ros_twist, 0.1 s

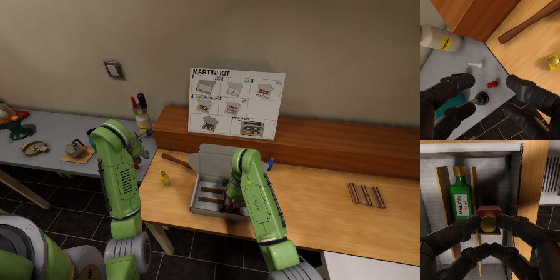R 447 -19 949, 0 10 -99, -100 -1 0, 13, tips 18 -15 146, 18 13 146, -18 5 145, -18 -5 145. L 534 365 1088, 54 20 -82, -57 -63 -53, 33, tips 18 25 147, 18 -25 147, -18 -25 147, -18 25 146. Base. Camera 112 13 1628, 69 11 -72, 15 -99 0

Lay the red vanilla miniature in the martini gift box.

right_twist: {linear: {x: 0.001, y: -0.075, z: -0.003}, angular: {x: 0.62, y: -0.02, z: 0.00}}
right_gripper: {position: 0.000}
right_thumb: {thumb_x: 0.000, thumb_y: 0.000, thumb_z: 0.000}
right_index: {index_x: 0.000, index_y: 0.000, index_z: 0.000}
right_middle: {middle_x: 0.000, middle_y: 0.000, middle_z: 0.000}
right_ring: {ring_x: 0.000, ring_y: 0.000, ring_z: 0.000}
left_twist: {linear: {x: 0.000, y: 0.000, z: 0.000}, angular: {x: 0.00, y: 0.00, z: 0.00}}
left_gripper: {position: 0.034}
left_thumb: {thumb_x: 0.000, thumb_y: 0.000, thumb_z: 0.000}
left_index: {index_x: 0.000, index_y: 0.000, index_z: 0.000}
left_middle: {middle_x: 0.000, middle_y: 0.000, middle_z: 0.000}
left_ring: {ring_x: 0.000, ring_y: 0.000, ring_z: 0.000}
cmd_vel: {linear: {x: 0.000, y: 0.000}, angular: {z: 0.00}}
